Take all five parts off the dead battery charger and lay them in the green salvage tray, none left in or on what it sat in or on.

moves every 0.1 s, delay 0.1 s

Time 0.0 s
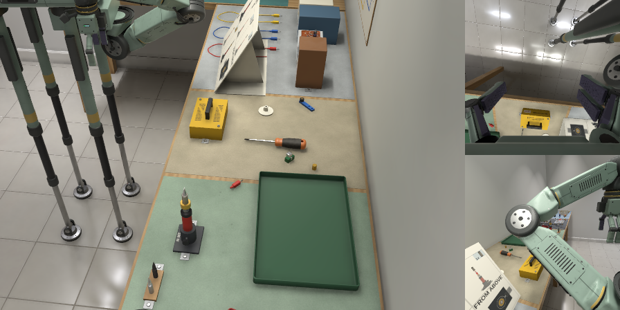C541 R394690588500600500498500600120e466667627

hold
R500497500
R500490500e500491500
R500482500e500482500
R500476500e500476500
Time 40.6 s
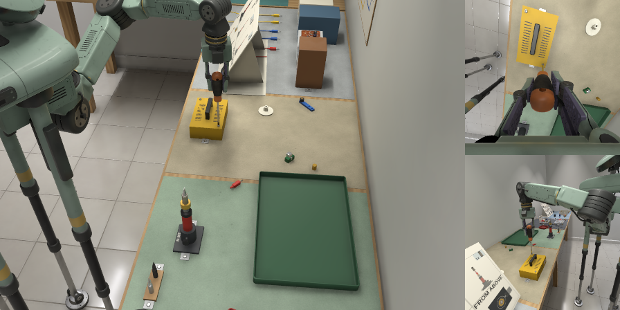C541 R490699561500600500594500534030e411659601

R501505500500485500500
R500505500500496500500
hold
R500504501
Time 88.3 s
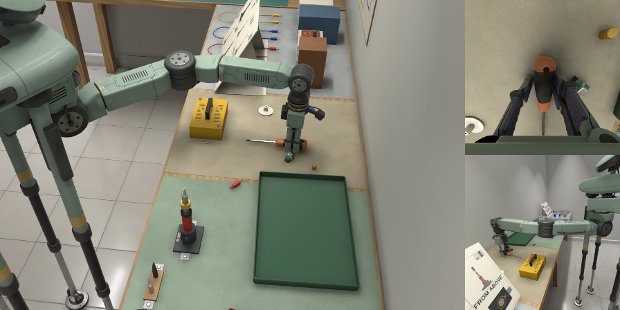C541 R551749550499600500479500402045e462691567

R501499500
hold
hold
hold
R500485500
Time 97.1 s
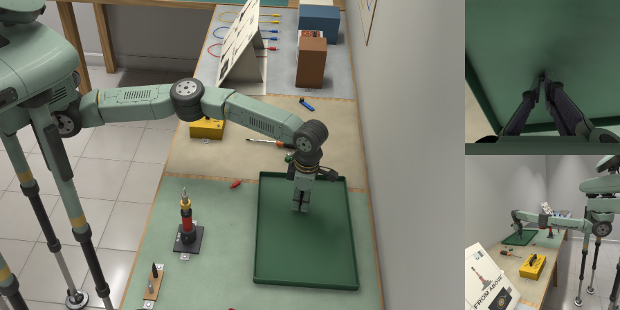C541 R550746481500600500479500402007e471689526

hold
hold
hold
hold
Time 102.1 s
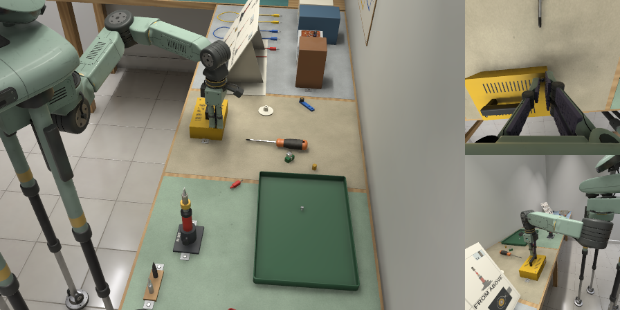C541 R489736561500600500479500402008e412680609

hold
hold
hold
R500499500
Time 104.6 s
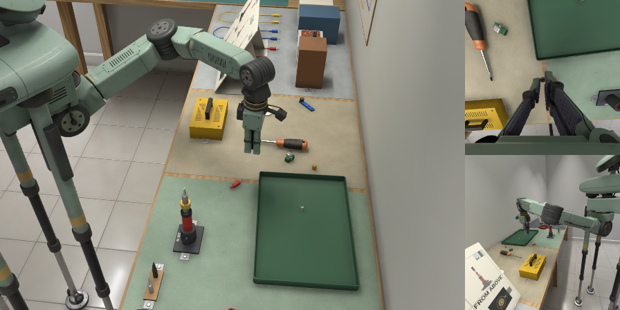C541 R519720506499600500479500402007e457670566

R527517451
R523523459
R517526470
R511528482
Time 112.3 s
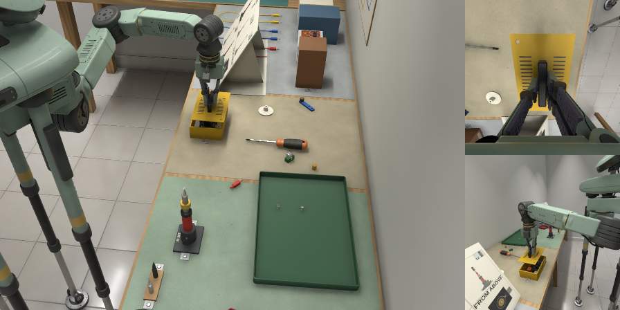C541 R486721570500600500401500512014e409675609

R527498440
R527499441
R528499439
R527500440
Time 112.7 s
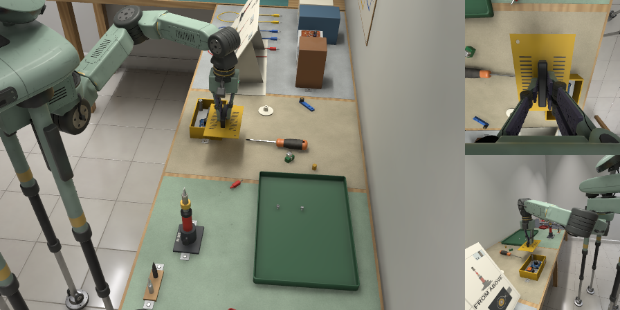C541 R498719545499600500401499511014e430671597

R527500439
R527500440500499499500
R528500440
R528500441
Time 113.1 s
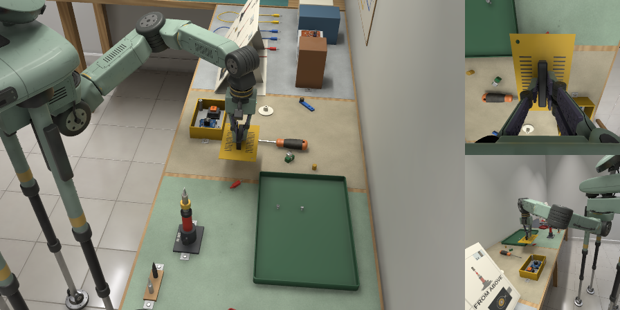C541 R510720519499600501401499510014e449670579

R528500440
R527500440499499499500
R528500439
R528500440
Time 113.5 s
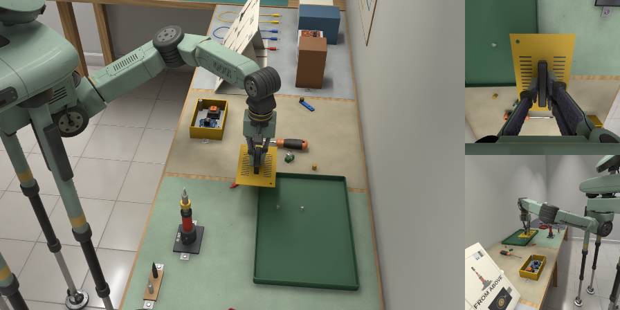C541 R522720494499600500400499509014e462671555

R528502441
R528506440
R526512445
R523517452500499499500
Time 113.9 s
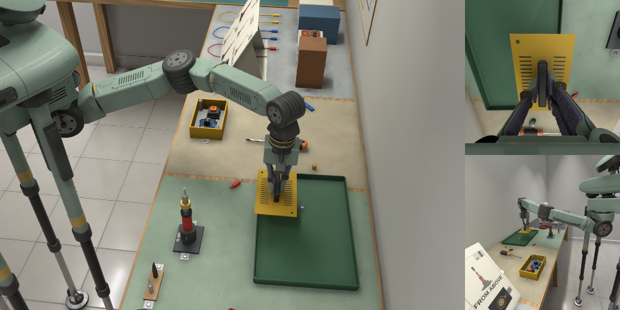C541 R534721468499600500400499509014e469676525

R518522464
R513527475
R509530487
R505531495
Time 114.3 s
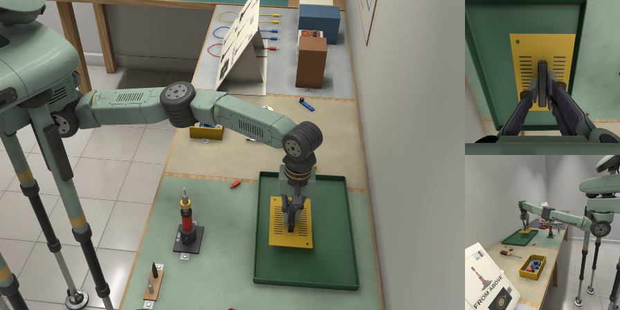C541 R540731454499600500400499509014e468684505

R502529499500500499500
R501524500
R500518501
R500512501
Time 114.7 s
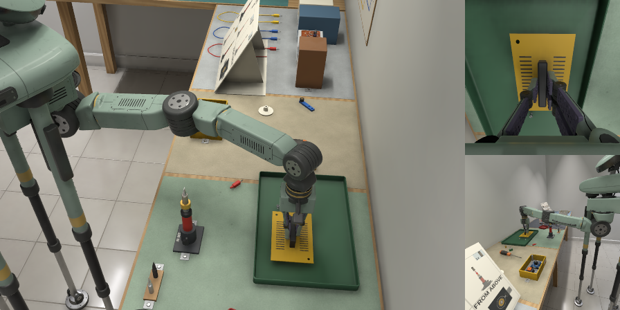C541 R541741453500600500400500509014e469687507

R500506501
hold
hold
R501499500500500500521
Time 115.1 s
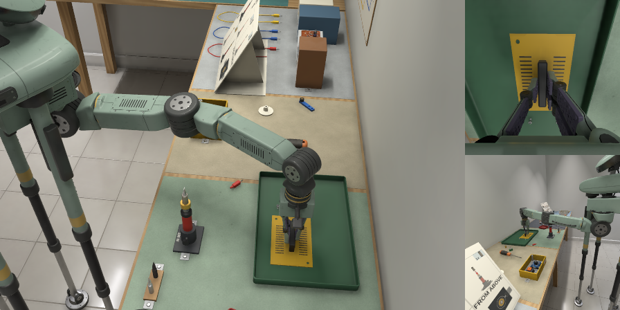C541 R541745454500600500400500509014e469689508

hold
R500500500
hold
hold
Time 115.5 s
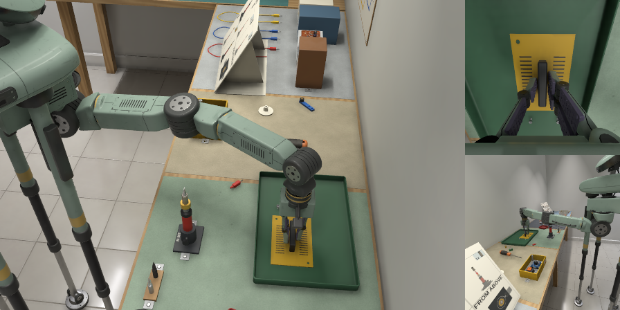C541 R541745454500600500400500509028e469689508

hold
hold
hold
R500486500
R499471501
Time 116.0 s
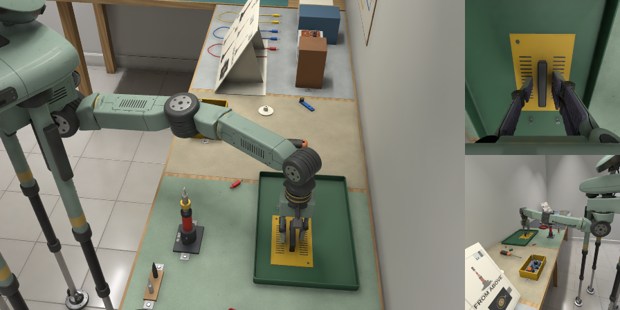C541 R541744454500600500400500509035e469688508

R496459507
R493458516
R487462532
R480468544
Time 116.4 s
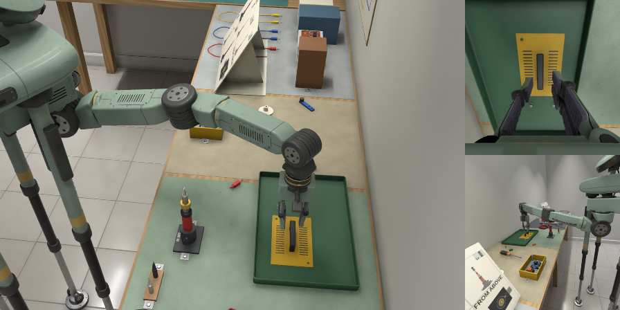C541 R539728458500600500400500509035e469679517

R476478554
R474487557500501501500
R473495558
R473499558
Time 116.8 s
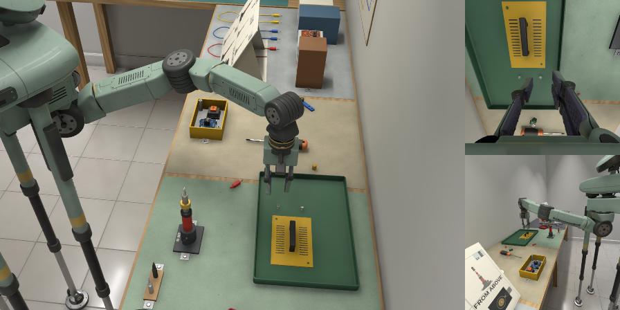C541 R529720480501600500400501509035e465672548

R473500559
R473500560
R473501560
R473501559
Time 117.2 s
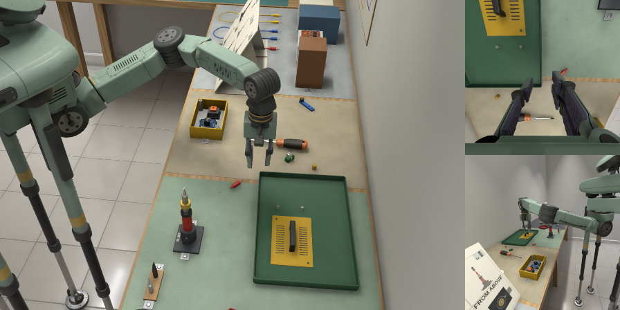C541 R517719505501600500400501509035e453670573

R474501559500501501500
R474501560
R473501559
R473500559
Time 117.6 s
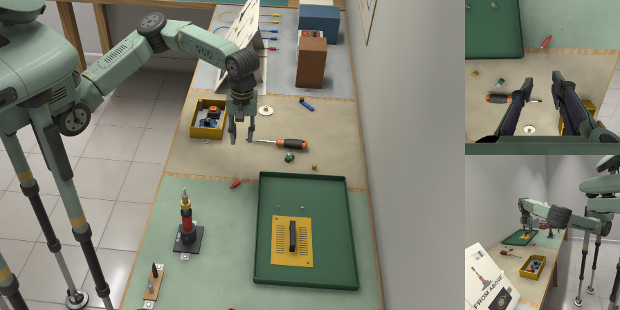C541 R505720530501600500401501510035e436671592

R474500558
R474501560
R474505558500501501500
R475509556
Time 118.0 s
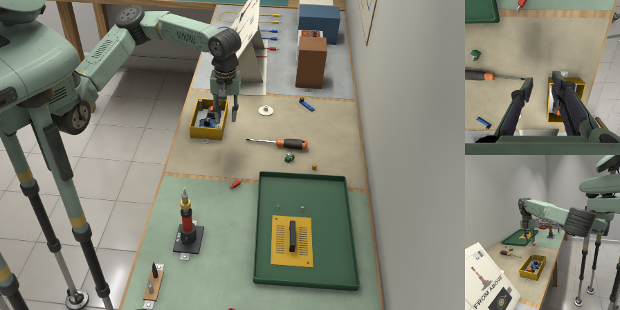C541 R494720554501600500401501510035e417674606

R477515551
R481518542
R486517531
R490514523
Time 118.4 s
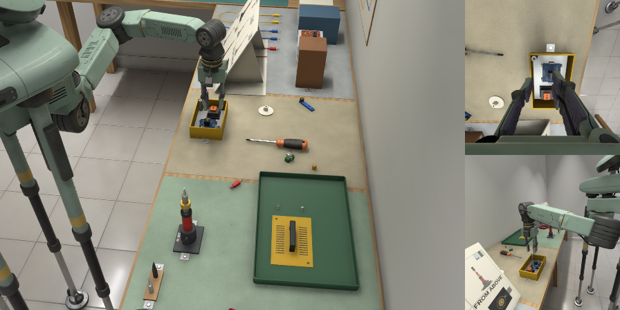C541 R484726574500600500401500511035e402680612

R494509514
R496506508
R498503504
hold
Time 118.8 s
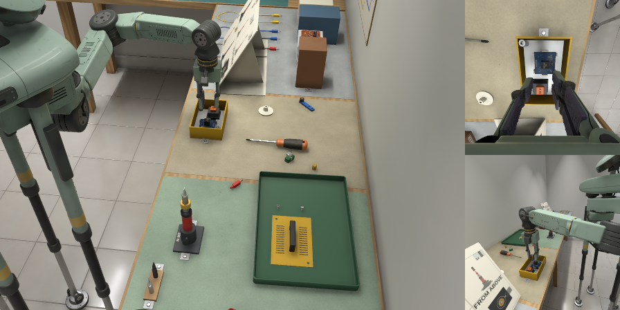C541 R482730579500600500401500511035e399682614

hold
hold
hold
R498507493
R496514487500501500500
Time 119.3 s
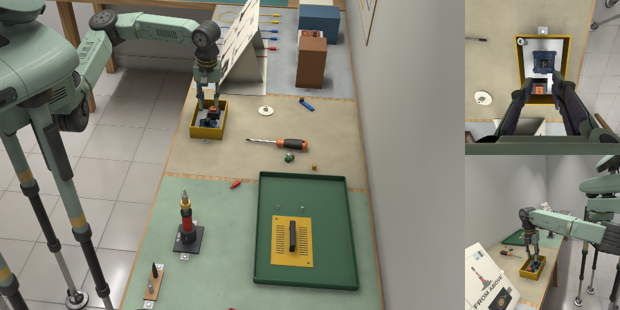C541 R482730579500600500401500511035e399682614

R496520485
R497521488
R498520493
R500518498
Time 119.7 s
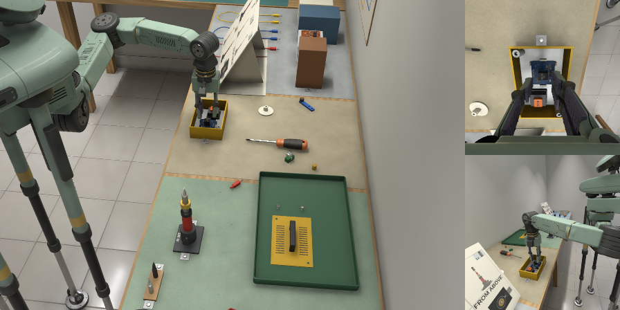C541 R480737574500600500401500512035e399685614

R500514500
R500509500
R500504500
hold
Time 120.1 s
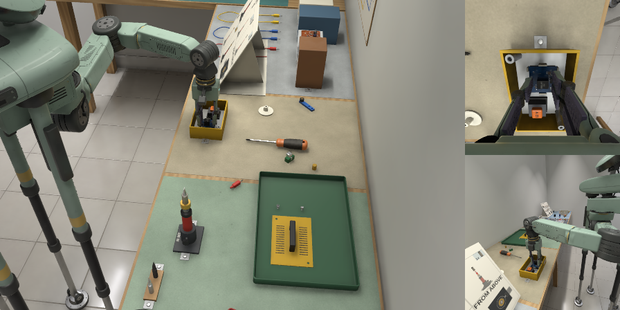C541 R480743574500600500401500512035e400688615

hold
hold
R500500500500500500465
hold
hold
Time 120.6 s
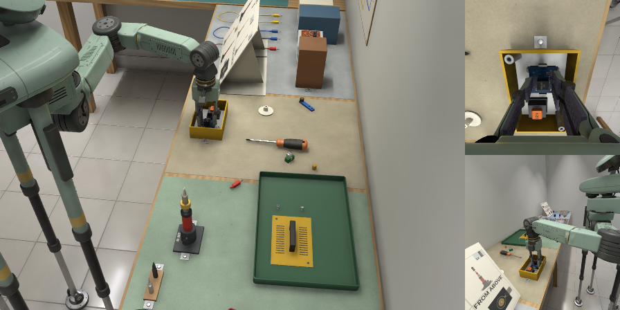C541 R480744574500600500401500512031e400688615

hold
hold
hold
hold
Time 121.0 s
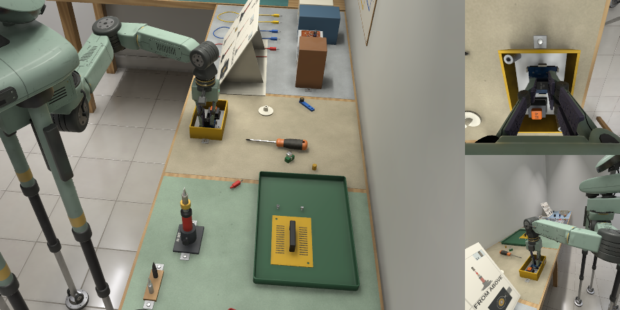C541 R480744574500600500401500512019e400688615

hold
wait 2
R500496500
R500492500
R500488500
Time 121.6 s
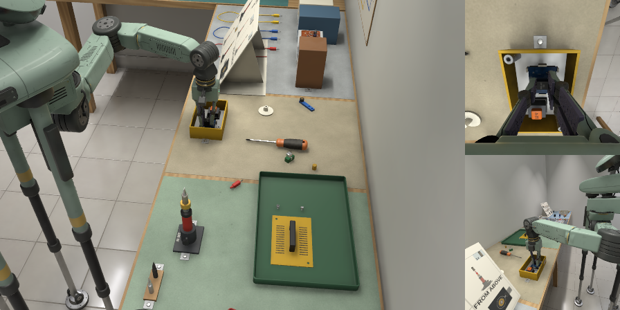C541 R480743574500600500401500512019e399687614

R500487500
R500491500
R500492500
R500490500
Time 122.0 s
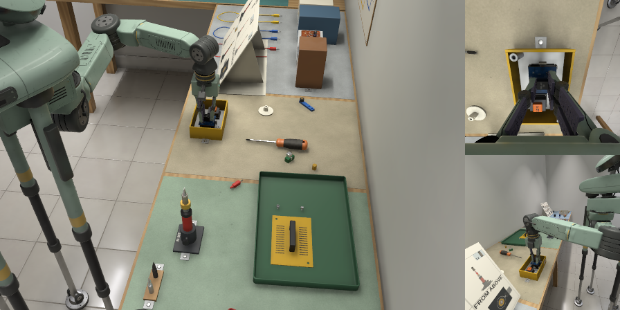C541 R480738574500600500401500512019e399685614

R500487500
R501477499
R502468497500499500500
R510465486500492500500
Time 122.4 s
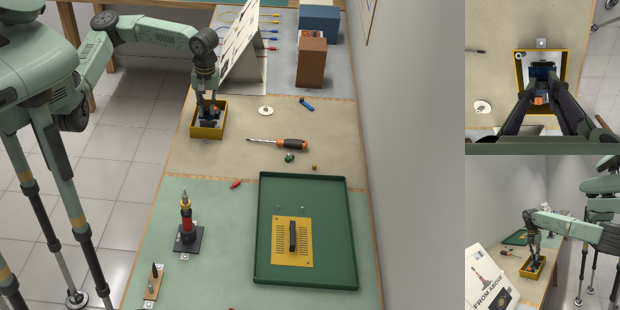C541 R480729573500600500401500512019e400680613

R519470473500484501500
R529480459500477501500
R535492451500473500500
R538498446500469499500
